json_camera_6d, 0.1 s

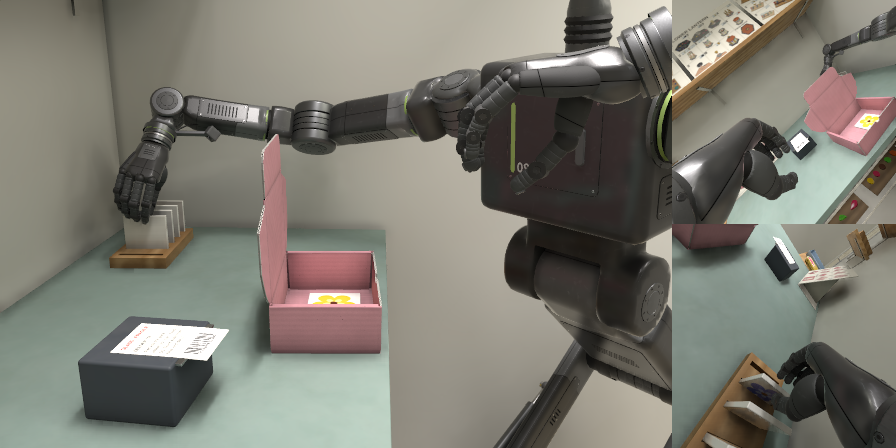R -374 -20 1181, -22 94 28, -4 28 -96, 22, tips 15 29 124, 21 65 125, 4 65 125, -12 66 122, -28 68 109. L 154 -53 563, -38 83 42, 83 50 -24, 30, tips 15 -24 124, 21 -69 125, 4 -69 125, -12 -70 122, -27 -72 109. Base. Camera 1200, -1 -96 -28
{"right": {"position": [-0.374, -0.020, 1.181], "rotation": [0.976, 0.217, 0.026, -0.036, 0.278, -0.960], "gripper": 0.022, "thumb": [0.015, 0.029, 0.124], "index": [0.021, 0.065, 0.125], "middle": [0.004, 0.065, 0.125], "ring": [-0.012, 0.066, 0.122], "little": [-0.028, 0.068, 0.109]}, "left": {"position": [0.154, -0.053, 0.563], "rotation": [0.404, -0.256, 0.878, 0.831, 0.503, -0.236], "gripper": 0.030, "thumb": [0.015, -0.024, 0.124], "index": [0.021, -0.069, 0.125], "middle": [0.004, -0.069, 0.125], "ring": [-0.012, -0.070, 0.122], "little": [-0.027, -0.072, 0.109]}, "base": [0.000, 0.000, 0.000]}

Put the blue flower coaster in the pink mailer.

{"right": {"position": [-0.374, -0.004, 1.185], "rotation": [0.975, 0.219, 0.026, -0.036, 0.278, -0.960], "gripper": 0.021, "thumb": [0.015, 0.029, 0.124], "index": [0.021, 0.065, 0.125], "middle": [0.004, 0.066, 0.125], "ring": [-0.012, 0.067, 0.122], "little": [-0.028, 0.068, 0.109]}, "left": {"position": [0.154, -0.054, 0.563], "rotation": [0.404, -0.257, 0.878, 0.831, 0.504, -0.235], "gripper": 0.030, "thumb": [0.015, -0.025, 0.124], "index": [0.021, -0.068, 0.125], "middle": [0.004, -0.070, 0.126], "ring": [-0.012, -0.070, 0.122], "little": [-0.027, -0.073, 0.109]}, "base": [0.000, 0.000, 0.001]}
